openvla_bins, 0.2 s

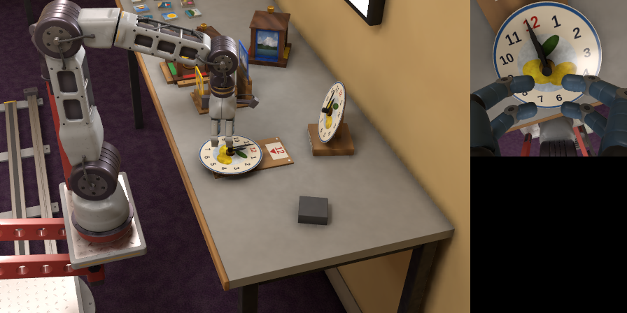R -31 -44 1746, 0 78 62, -5 62 -78, 28, tips 18 -22 130, 18 22 131, -18 22 130, -18 -22 131. Camera 1132, 1 -78 -63

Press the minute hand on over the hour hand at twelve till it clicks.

122 108 109 128 128 128 57 128 128 128 128 128 128 128 128 128 128 128 128
